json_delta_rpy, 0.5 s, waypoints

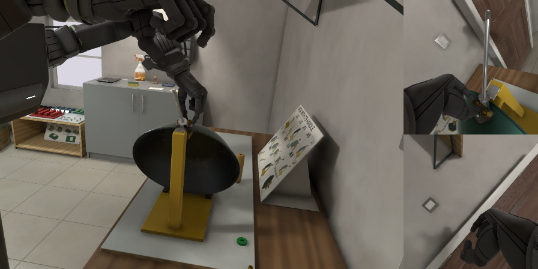R 601 -282 508, 64 0 -77, 77 0 64, 10, tips 14 23 90, 14 56 92, 5 36 62, -9 34 55, -18 33 50. L 535 101 318, -1 0 -100, -93 37 1, 4, tips 13 -28 105, 13 -52 105, 5 -37 57, -8 -35 51, -18 -34 46. Base. Camera 661 -631 538, -12 94 -33, 99 15 8

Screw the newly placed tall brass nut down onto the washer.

{"right": {"position": {"x": 0.9, "y": -1.1, "z": -0.6}, "thumb": {"thumb_x": 0.1, "thumb_y": 0.1, "thumb_z": 0.0}, "index": {"index_x": -0.1, "index_y": -0.1, "index_z": 0.0}, "middle": {"middle_x": 0.0, "middle_y": 0.0, "middle_z": -0.7}, "ring": {"ring_x": -0.1, "ring_y": 0.1, "ring_z": -0.5}, "little": {"little_x": -0.4, "little_y": 0.1, "little_z": -0.7}}, "left": {"position": {"x": 1.2, "y": -1.4, "z": 0.5}, "rotation": {"roll": 0.0, "pitch": -0.7, "yaw": 25.5}, "thumb": {"thumb_x": 0.1, "thumb_y": 0.5, "thumb_z": 0.0}, "index": {"index_x": 0.0, "index_y": 0.8, "index_z": -0.1}, "middle": {"middle_x": 0.0, "middle_y": 0.1, "middle_z": 3.3}, "ring": {"ring_x": 0.0, "ring_y": 0.9, "ring_z": 3.1}, "little": {"little_x": -0.1, "little_y": 0.0, "little_z": 2.0}}}
